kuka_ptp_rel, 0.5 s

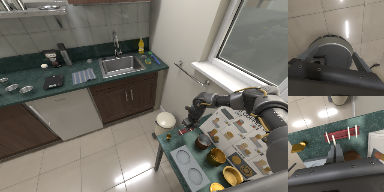R joints 71 46 -111 79 -52 -7 -68, 496 -418 876, 2 0 -100, 19 -98 1, 4. L joints -17 10 -28 25 1 1 -73, 15 312 523, 11 -2 -99, 97 -21 11, 110. Torso joints 923. Base. Camera 132 -18 1623, 71 -16 -69, -22 -98 0

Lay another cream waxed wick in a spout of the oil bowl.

R: PTP_REL {A1 13.11, A2 6.25, A3 2.70, A4 14.17, A5 -13.86, A6 1.60, A7 7.49}
R: GRIP(0.0)
L: PTP_REL {A1 0.10, A2 0.03, A3 -0.01, A4 -0.03, A5 -0.13, A6 -0.11, A7 0.02}
